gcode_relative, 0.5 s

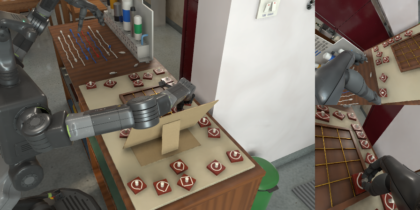R 682 -201 76, -6 12 -99, 84 54 2, 4, tips 15 37 124, 24 56 125, 6 55 125, -10 43 56, -22 42 51. L 468 186 413, 0 0 -100, -100 0 0, 96, tips 15 12 123, 21 -106 124, 4 -106 125, -13 -107 122, -28 -104 102. Base. Camera -90 -966 926, 51 61 -61, 77 -63 1

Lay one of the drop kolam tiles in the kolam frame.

T1 G91 G1 X3.5 Y-5.5 Z-10.6 A-0.3 B-0.2 C0.0 S0.0
